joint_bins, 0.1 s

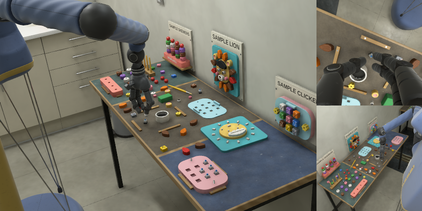R joints 86 89 -112 124 -67 -15 33, 432 -572 881, 0 0 -100, 2 100 0, 13, tips 0 -19 176, 15 17 178, -15 18 178. Torso joints 822. Base. Camera -620 -1880 1735, 59 67 -45, 71 -70 -11

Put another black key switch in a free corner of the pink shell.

124 125 127 125 133 126 134 30 128 128 128 128 128 128 128 128 128 128 128 128 128
